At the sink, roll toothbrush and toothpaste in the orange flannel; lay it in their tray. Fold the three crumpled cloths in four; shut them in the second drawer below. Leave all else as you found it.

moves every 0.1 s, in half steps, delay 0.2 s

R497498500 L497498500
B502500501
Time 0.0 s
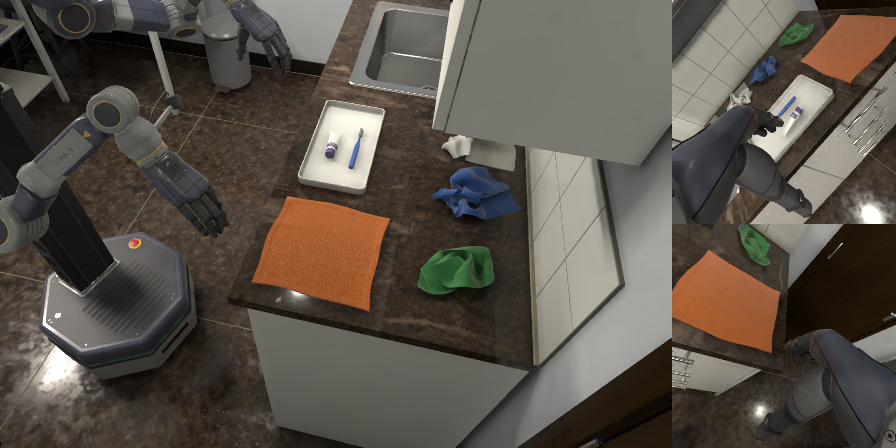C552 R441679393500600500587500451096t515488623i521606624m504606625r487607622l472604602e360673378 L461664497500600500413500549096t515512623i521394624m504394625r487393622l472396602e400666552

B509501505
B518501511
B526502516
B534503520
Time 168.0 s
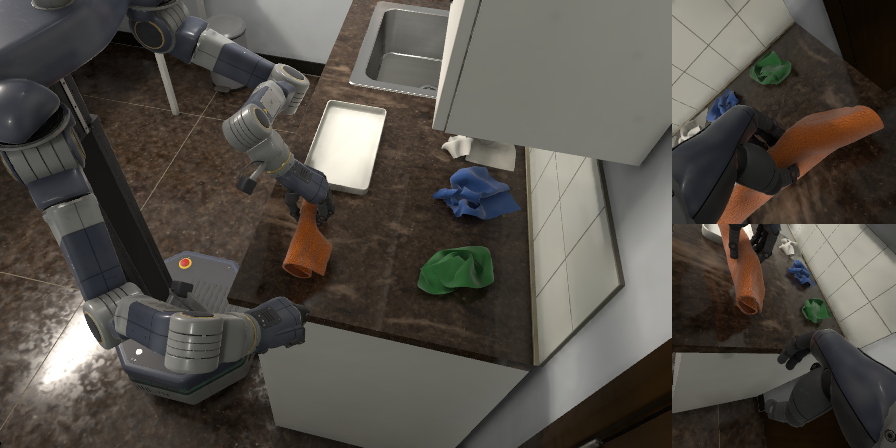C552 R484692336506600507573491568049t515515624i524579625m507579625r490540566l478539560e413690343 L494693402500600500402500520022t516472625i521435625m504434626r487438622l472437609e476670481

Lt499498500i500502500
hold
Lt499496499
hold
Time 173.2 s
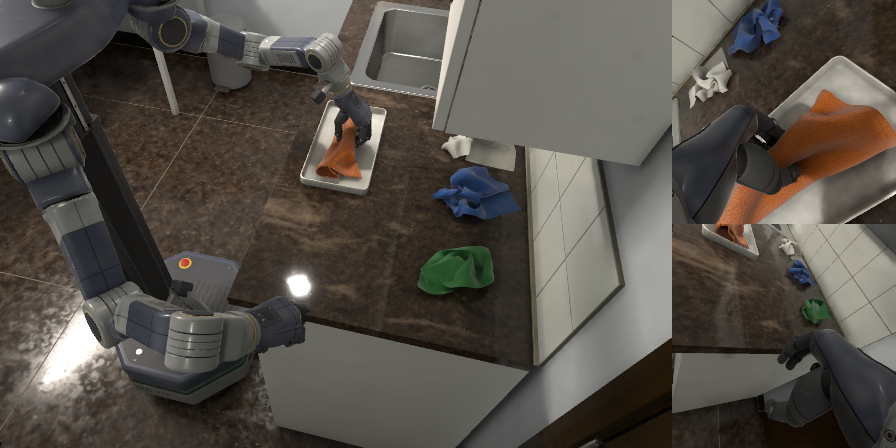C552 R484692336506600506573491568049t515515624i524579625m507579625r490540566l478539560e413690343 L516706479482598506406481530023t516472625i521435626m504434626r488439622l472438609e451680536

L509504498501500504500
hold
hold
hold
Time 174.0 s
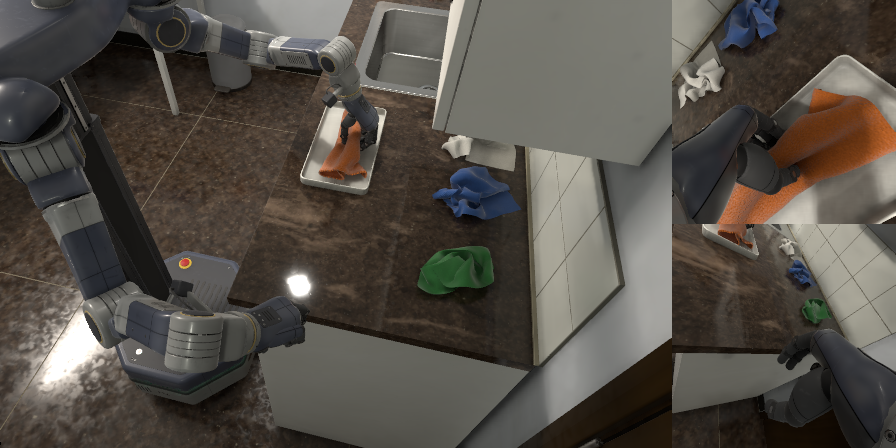C552 R484692336506600506573491568049t515515624i524579625m507579625r490540566l478539560e413690343 L519708478476597508408474529023t516472625i521435626m504434626r488439622l472438609e455678534

L491472502503500510500
L488472501504500512500
L485474504505500514500
L484476505505500516500
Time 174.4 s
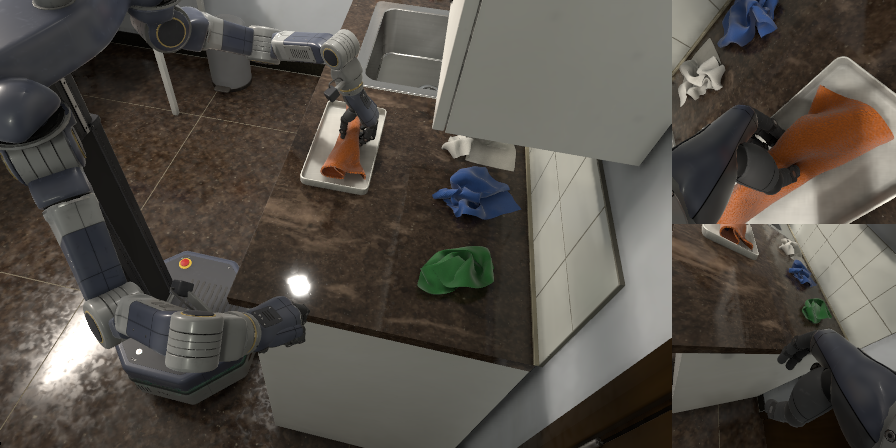C552 R484692336506600506573491568049t515515624i524579625m507579625r490540566l478539560e413690343 L518703479470595509409469529023t516472625i521435626m504434626r488439622l472438609e458674535

L479480506505502519500
L476482505507502522500
L474482505508500524500e522464496
L476486505507500520500e518462501
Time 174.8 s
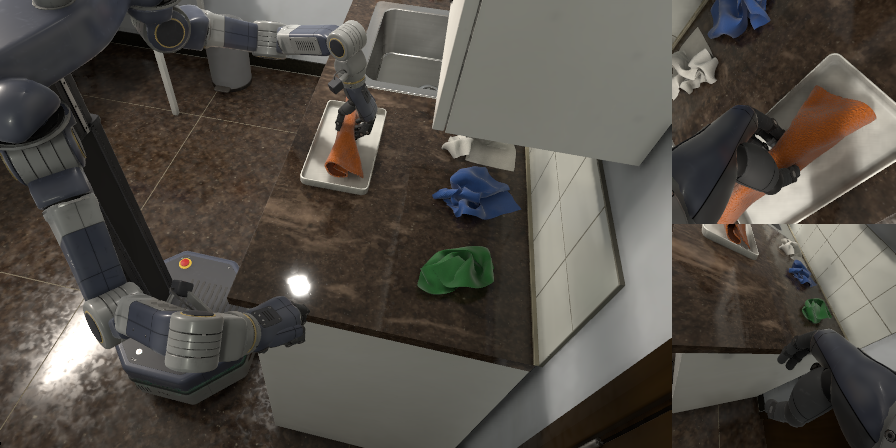C552 R484692336506600506573491568049t515515624i524579625m507579625r490540566l478539560e413690343 L514698480458590513414456527023t516472625i521435626m504434626r488439622l472438609e462669533

L482490506507500515500e513472500
L490494503e509486498
L496498501500500503500e504494499
hold
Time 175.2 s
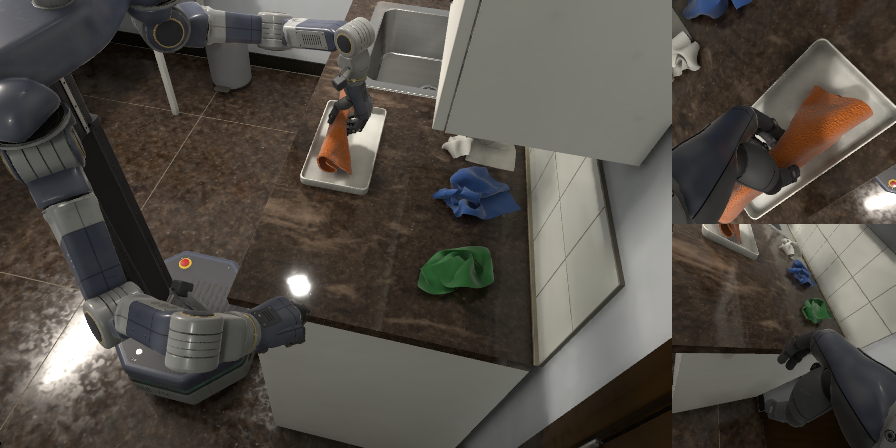C552 R484692336506600506573491568049t515515624i524579625m507579625r490540566l478539560e413690343 L509695481445582518422443525023t516472625i521435626m504434626r488439622l472438609e466663533

hold
hold
hold
L497498500
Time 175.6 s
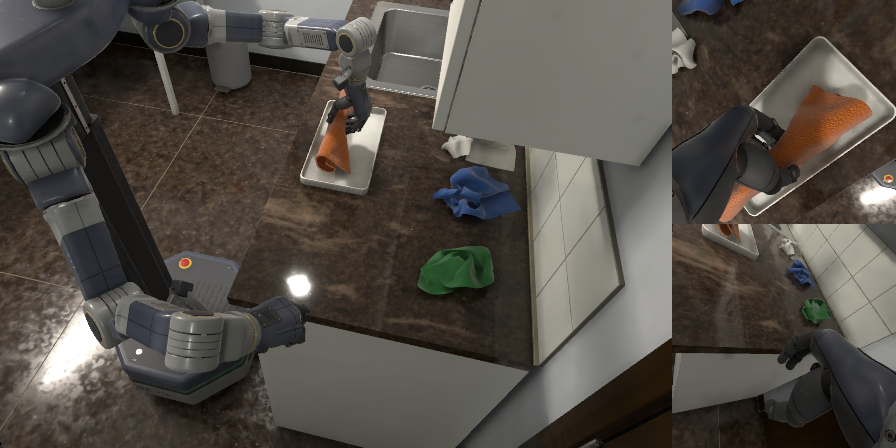C552 R484692336506600506573491568049t515515624i524579625m507579625r490540566l478539560e413690343 L508695481444581518423441525023t516472625i521435626m504434626r488439622l472438609e466662533

hold
L497500500
L497500500
hold
hold
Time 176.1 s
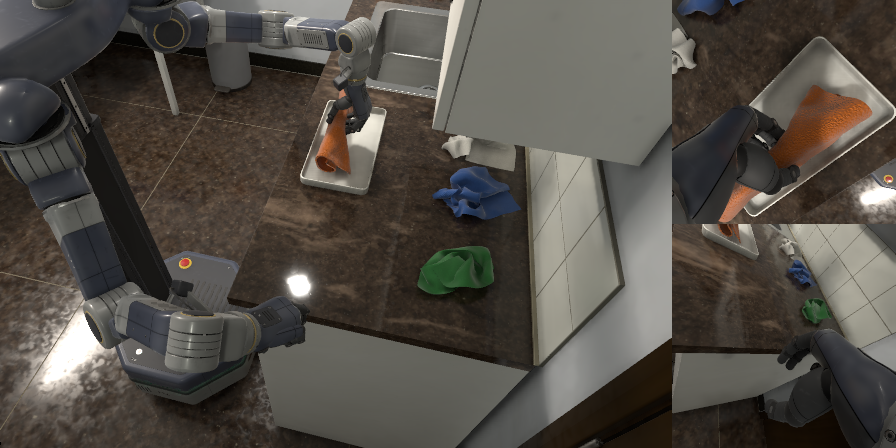C552 R484692336506600506573491568049t515515624i524579625m507579625r490540566l478539560e413690343 L508695481444581518423441525023t516472625i521435626m504434626r488439622l472438609e466662533

hold
L496486501
L496474501e506474505
L496470501e508466507
L496474501e506472505
L496484501
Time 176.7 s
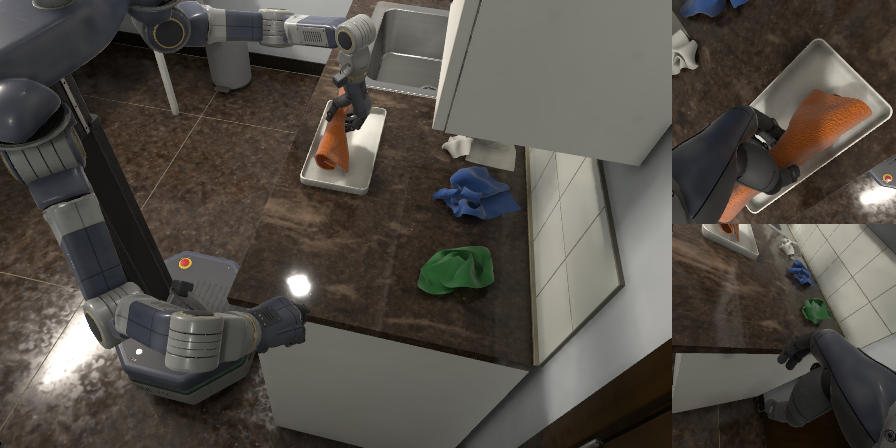C552 R484692336506600506573491568049t515515624i524579625m507579625r490540566l478539560e413690343 L508693481444581518423442525023t516472625i521435626m504434626r488439622l472438609e467660534

L498494501
hold
hold
hold
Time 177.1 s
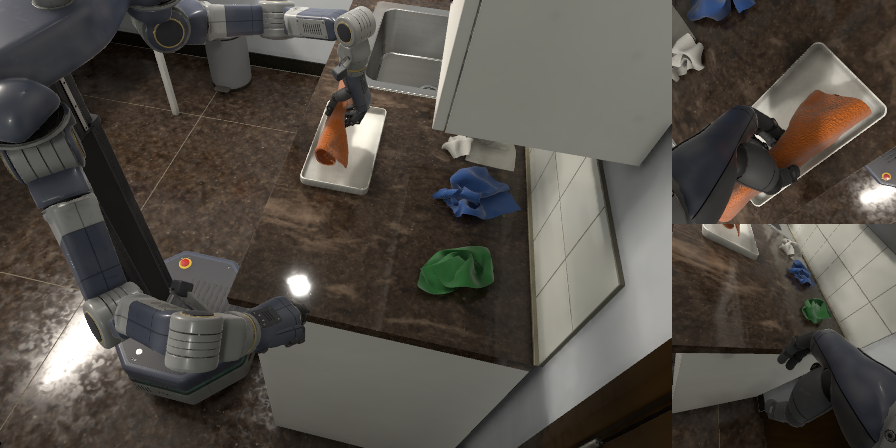C552 R484692336506600506573491568049t515515624i524579625m507579625r490540566l478539560e413690343 L508689481444581518423442525023t516472625i521435626m504434626r488439622l472438609e467656535

hold
hold
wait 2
L485492504500502500500e497486510
L472486506500506500500e491472522
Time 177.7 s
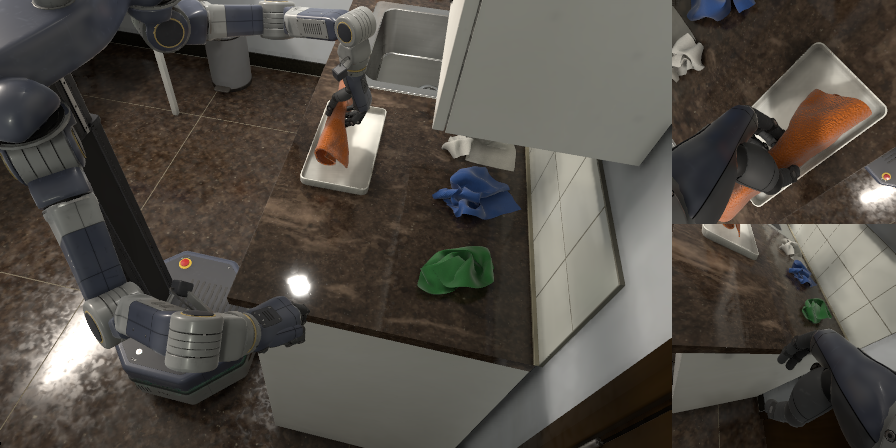C552 R484692336506600506573491568049t515515624i524579625m507579625r490540566l478539560e413690343 L508689481444581518423442525023t516472625i521435626m504434626r488439622l472438609e467656535

L459484509500508500500e486468528
L449486509500510500500e481470532
L439492512500512500500e474466538
L431496515500514500500e468460540
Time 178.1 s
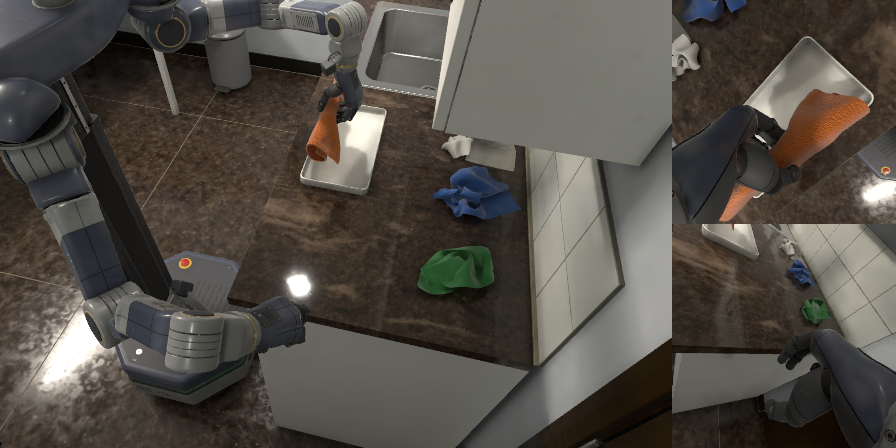C552 R484692336506600506573491568049t515515624i524579625m507579625r490540566l478539560e413690343 L501687482445581521424441529023t516472625i521435626m504434626r488439622l472438609e465652539

L433500514500512500500e465462540
L443504511500508500500e469472531
L462510506e481480517
L481516505e490488507
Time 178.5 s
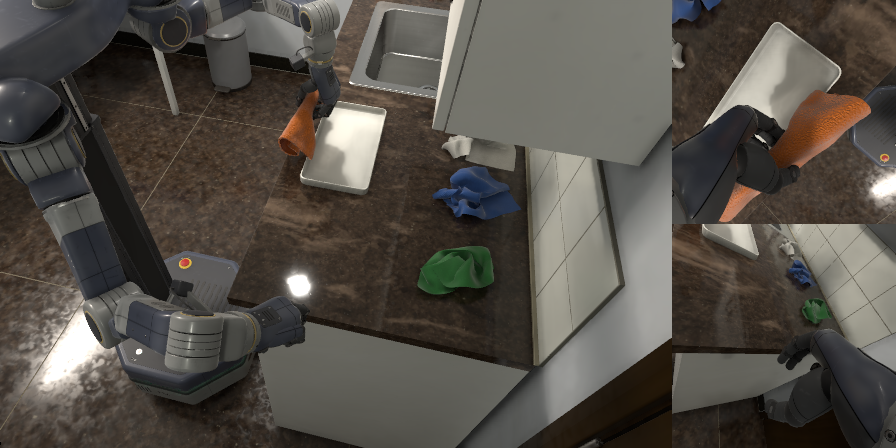C552 R484692336506600506573491568049t515515624i524579625m507579625r490540566l478539560e413690343 L487687485448581526427442535023t516472625i521435626m504434626r488439622l472438609e458644548

L491518502e495500504
L497516500e498508501
L504510499e503508498
L512504499500498500500e508504494
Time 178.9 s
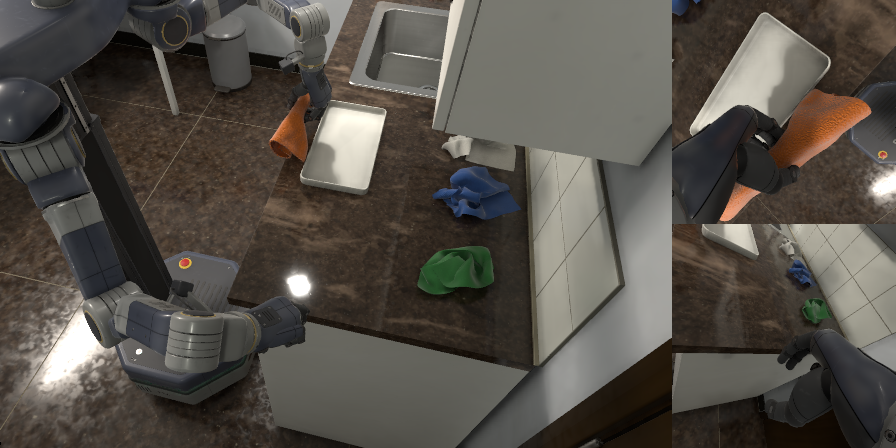C552 R484692336506600506573491568049t515515624i524579625m507579625r490540566l478539560e413690343 L483690486448581526427442536023t516472625i521435626m504434626r488439622l472438609e454641551

L522500496500494500500e514500489
L532498493500492500500e521496484
L540498492500492500500e522494483
L544498492500490500500
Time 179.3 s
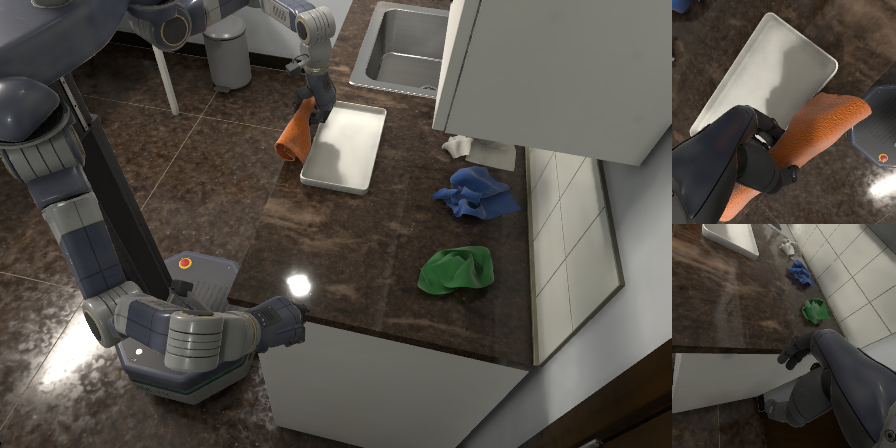C552 R484692336506600506573491568049t515515624i524579625m507579625r490540566l478539560e413690343 L487691485447581525426441534023t516472625i521435626m504434626r488439622l472438609e456642550

L542500493500490500500
L540500492500490497500
L540500492500490497500
L540500492499488498500
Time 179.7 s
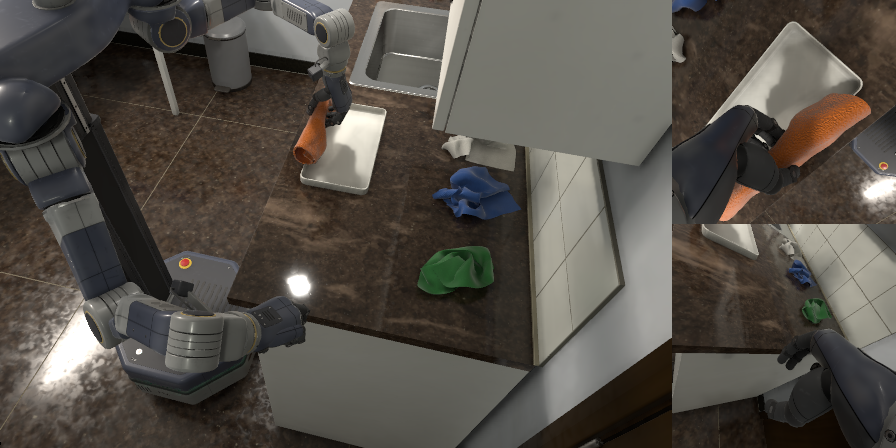C552 R484692336506600506573491568049t515515624i524579625m507579625r490540566l478539560e413690343 L497691483445581521425441528023t516472625i521435626m504434626r488439622l472438609e461641546

L540502492499488498500
L538502494500488497500e517492482
L531502494500490497500
L522500496500492497500
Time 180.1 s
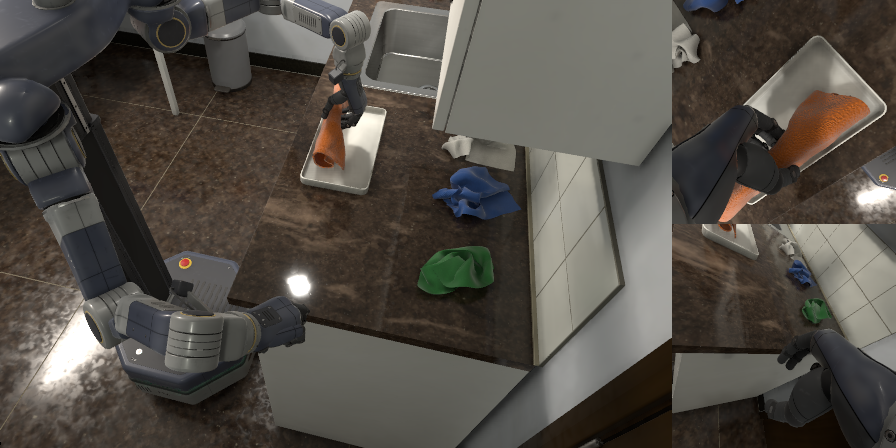C552 R484692336506600506573491568049t515515624i524579625m507579625r490540566l478539560e413690343 L505692482444581516422442523023t516472625i521435626m504434626r488439622l472438609e465642541

L510500497
hold
hold
L497498502
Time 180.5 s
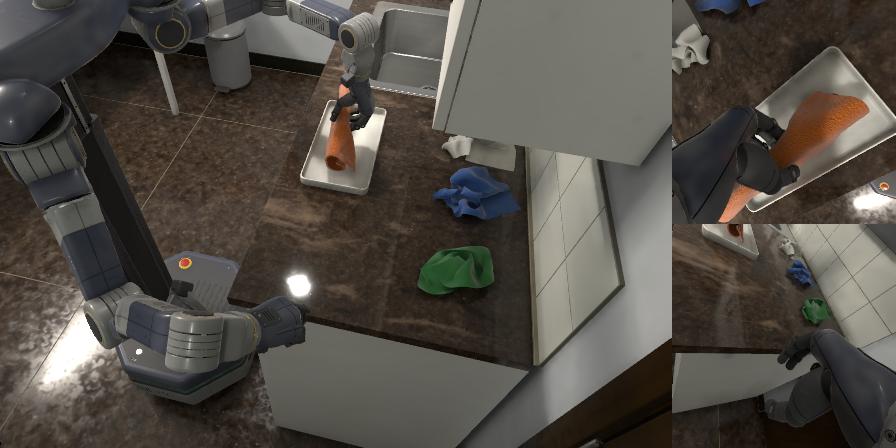C552 R484692336506600506573491568049t515515624i524579625m507579625r490540566l478539560e413690343 L511692480444582513420443518023t516472625i521434626m504434626r488439622l472438609e467641539

hold
hold
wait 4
L502498499500498500500
L507500500500494500500
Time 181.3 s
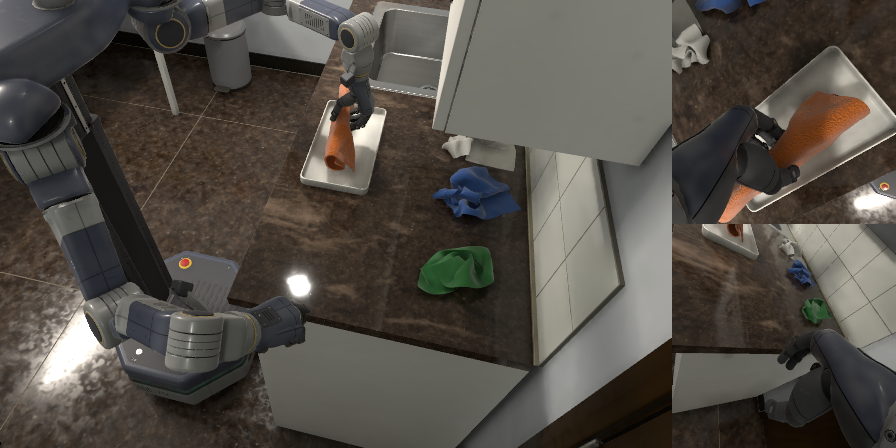C552 R484692336506600506573491568049t515515624i524579625m507579625r490540566l478539560e413690343 L511692481444582513420443518023t516472625i521434626m504434626r488439622l472438609e467641539

L510502500500492500500
L510502497500492500500
L510502497500494500500
L510504497499496498500
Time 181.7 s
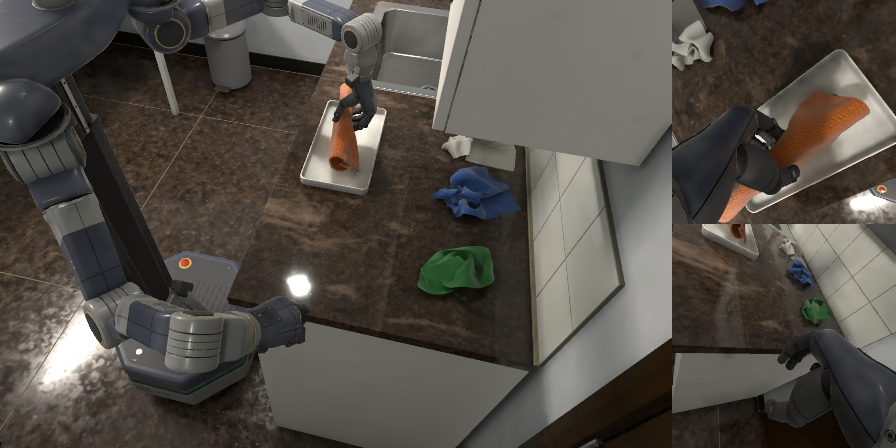C552 R484692336506600506573491568049t515515624i524579625m507579625r490540566l478539560e413690343 L512693480444582511419443514023t516472625i521434626m504434626r488439622l472438609e468641538

L509506498
L506508501
L504510499500500497500
L504512499499500496500
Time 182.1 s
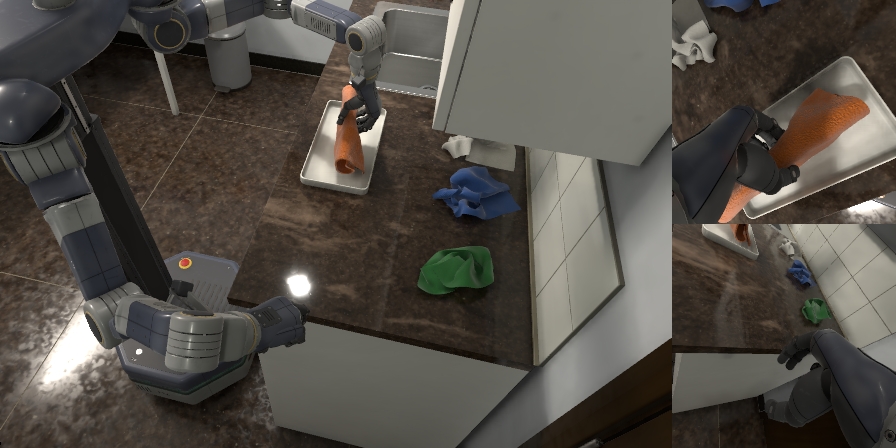C552 R484692336506600506573491568049t515515624i524579625m507579625r490540566l478539560e413690343 L515694480444582509419443512023t516472625i521434626m504434626r488439622l472438609e469642537

L503514498500500493500
L503514500498500491500
L503514500498502491500
L504514499497504490500
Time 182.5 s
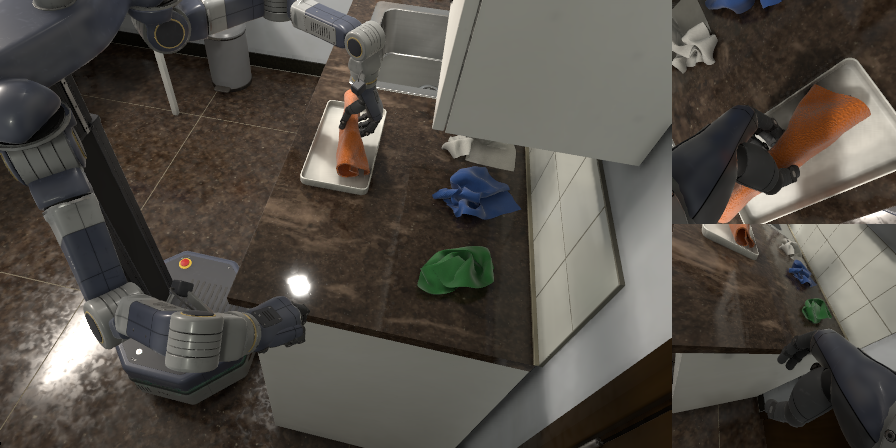C552 R484692336506600506573491568049t515515624i524579625m507579625r490540566l478539560e413690343 L517697479447584508417446513023t516472625i521434626m504434626r488439622l472438609e469643537

L503516498497506487500
L502516499498508484500
L502516499497510482500e487510513
L503514500497508482500e487508513
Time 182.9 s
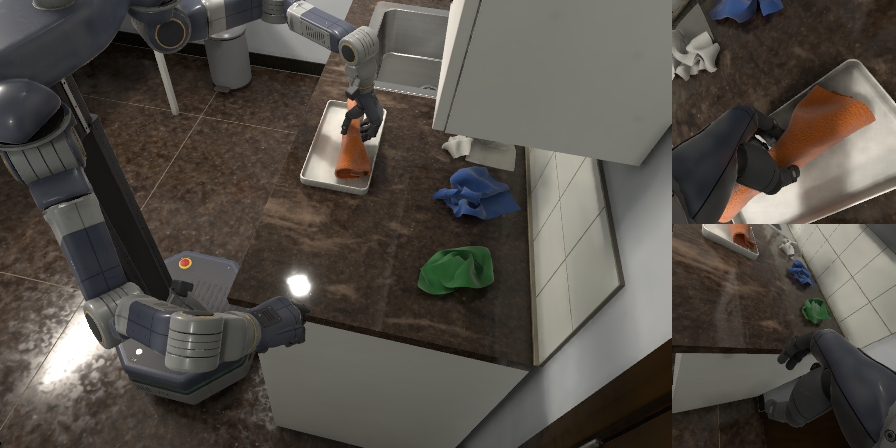C552 R484692336506600506573491568049t515515624i524579625m507579625r490540566l478539560e413690343 L518701479455589509413454517023t516472625i521434626m504434626r488439622l472438609e467646539

L503514500497506482500e484512515
L502512499494506482500e482514516
L500512500494506482500
L500510500495506481500
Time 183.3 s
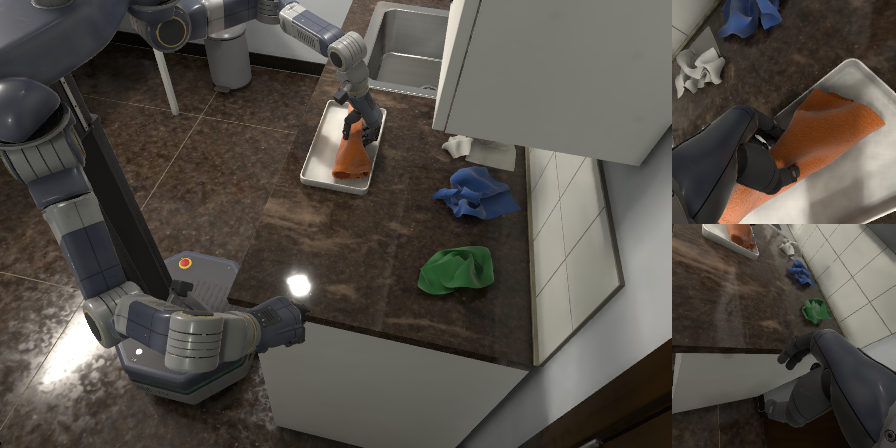C552 R484692336506600506573491568049t515515624i524579625m507579625r490540566l478539560e413690343 L520705479468594508409467523023t516472625i521435626m504434626r488439622l472438609e463648542

L500508500495504484500
L498508501496502488500
hold
hold
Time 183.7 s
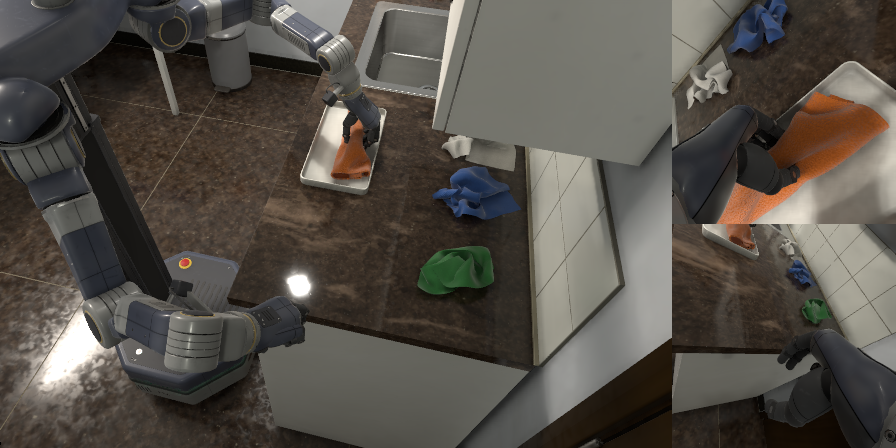C552 R484692336506600506573491568049t515515624i524579625m507579625r490540566l478539560e413690343 L521707478480598506406480528024t516473625i521435626m504434626r488439622l472438609e459651546

L501508502
hold
hold
hold
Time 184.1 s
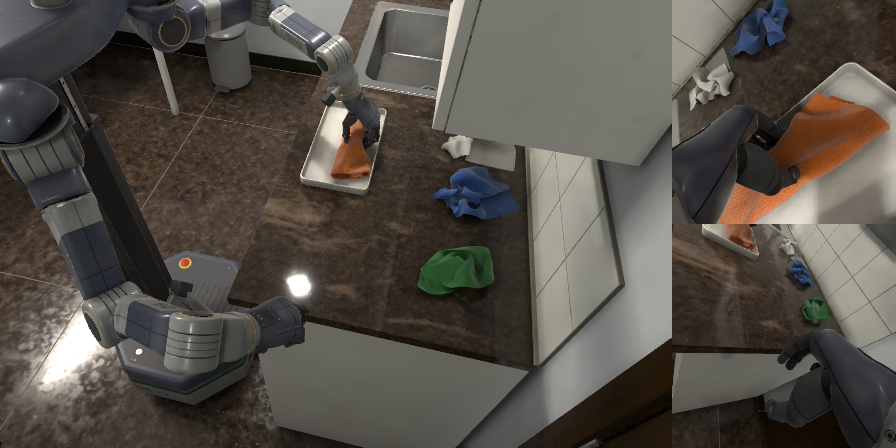C552 R484692336506600507573491568049t515515624i524579625m507579625r490540566l478539560e413690343 L521707478482598505406481528025t515474625i521435626m504434626r488439622l472438609e458652546

L494502502499500496500
L491498504498500491500t500497500i500500499r500499500l500498500
L491498504497500492500t500501500i500496500m500497500r500493500l500492500
L492498503498500494500r500492500l500491500
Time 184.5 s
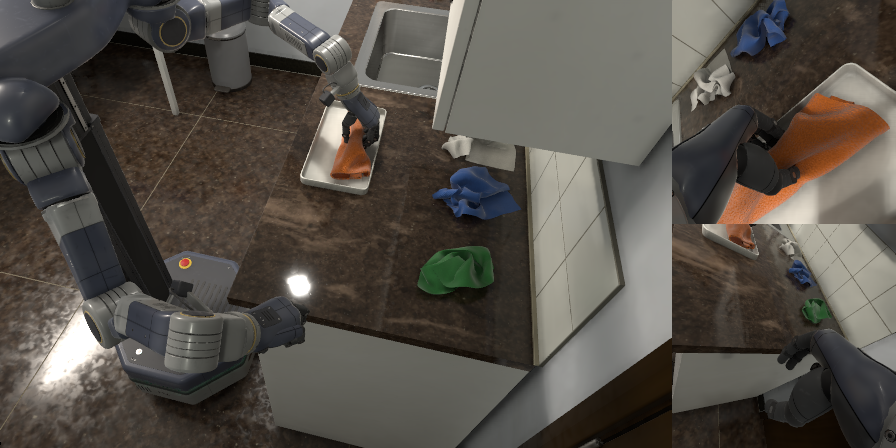C552 R484692336506600506573491568049t515515624i524579625m507579625r490540566l478539560e413690343 L520706478484599505406483528024t516474625i521435626m504434626r488439622l472438609e458652547

L494500502499500496500t499507499i500491500m500493500r500489499l500489500
L496500501499500496500t499502499i500497500m500498500r500496499l501495500
L496498501t499509499i500493500m500493500r500492500l501492500
L496498501498500497500t500505499i500498500m500497500r500497500l500496500
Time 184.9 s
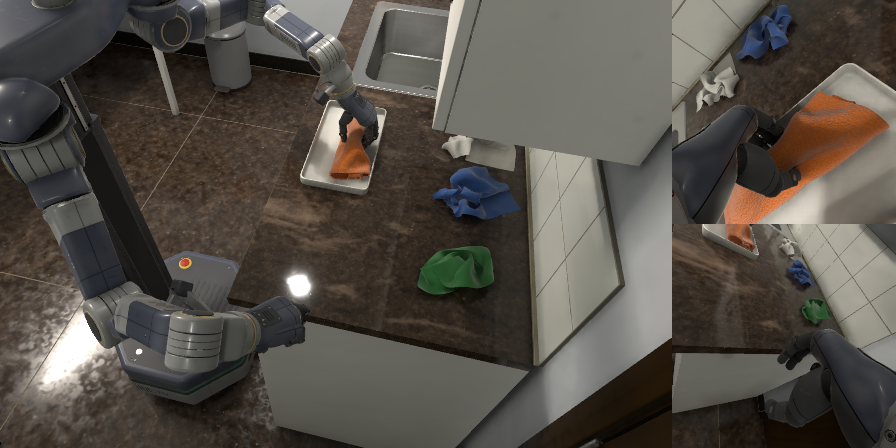C552 R484692336506600506573491568049t515515624i524579625m507579625r490540566l478539560e413690343 L520706479488599504405487528035t515478625i521428625m504429626r488429622l472427609e455653549

L496498501t500508500i500493500m500493500r500492500l500492500
L494498502500500497500t500502500i500497500m500497500r500497500l500497500
L496498501500500497500t500505501i500493500m500493500r500493500l500494500
L497498500499500496500t500502501i500497500m500496500r500497500l500497500
